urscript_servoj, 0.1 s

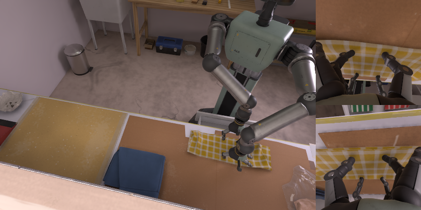R joints 87 -19 -111 72 -65 -10 64, 474 200 875, 22 9 -97, -47 88 -3, 67, tips 0 -43 145, 23 103 129, 0 42 147, -23 102 129. L joints 96 30 -126 73 -63 21 -106, 581 264 876, -14 -5 -99, 48 -88 -2, 67, tips 0 43 145, 23 -102 129, 0 -41 146, -23 -102 129. Torso joints 788. Base. Camera 1211 222 1979, -47 -39 -79, -65 76 1
servoj([1.5210, -0.3370, -1.9440, 1.2567, -1.1345, -0.1698, 1.1136]) # right
rq_move(119) # right
set_thumb([0.000, -0.043, 0.145]) # right
set_index([0.023, 0.103, 0.129]) # right
set_middle([0.000, 0.042, 0.147]) # right
set_ring([-0.023, 0.102, 0.129]) # right
servoj([1.6705, 0.5171, -2.1950, 1.2782, -1.1009, 0.3709, -1.8585]) # left
rq_move(120) # left
set_thumb([0.000, 0.043, 0.145]) # left
set_index([0.023, -0.102, 0.129]) # left
set_middle([0.000, -0.041, 0.146]) # left
set_ring([-0.023, -0.102, 0.129]) # left
set_torso([0.788])
set_base([0.000, 0.000, 0.0000])

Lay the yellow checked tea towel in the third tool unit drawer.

servoj([1.5176, -0.3374, -1.9474, 1.2525, -1.1311, -0.1704, 1.1102]) # right
rq_move(117) # right
set_thumb([0.000, -0.044, 0.145]) # right
set_index([0.023, 0.102, 0.130]) # right
servoj([1.6659, 0.5145, -2.1946, 1.2754, -1.0983, 0.3693, -1.8572]) # left
rq_move(119) # left
set_thumb([0.000, 0.044, 0.145]) # left
set_middle([0.000, -0.042, 0.146]) # left
set_ring([-0.023, -0.103, 0.129]) # left
set_base([0.000, 0.000, -0.0002])
